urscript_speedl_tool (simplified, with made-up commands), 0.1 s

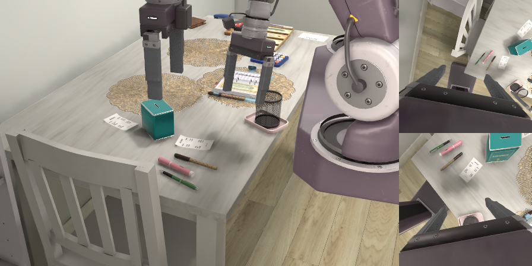R 116 557 1156, -14 97 -22, -64 8 77, 110. L -59 373 832, 0 100 0, 27 0 96, 110. Camera 676, 0 51 86, 100 0 0

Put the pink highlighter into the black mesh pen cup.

right: speedl(in_tool([0.113, 0.003, 0.030, -0.02, -0.20, 0.71]), a=5)
right: rq_move(0)
left: speedl(in_tool([0.000, 0.000, 0.000, 0.00, 0.00, 0.00]), a=5)
left: rq_move(0)
